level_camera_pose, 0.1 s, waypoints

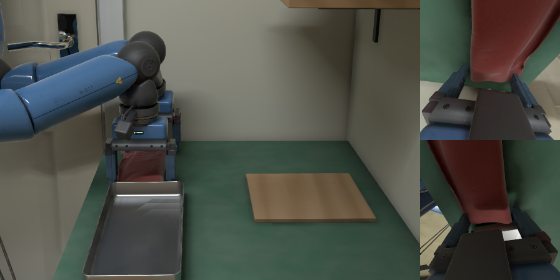R -122 450 1077, 0 100 0, 100 0 -1, 93. L -121 447 1289, 0 96 29, -100 0 1, 93. Base. Camera 464, 0 32 95, 100 0 0
R470613519500600500600500499093 L470612572500596529400500501093 B500500500

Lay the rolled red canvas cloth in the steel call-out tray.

R469613519500600500600500499089 L470612572500596529400500501089
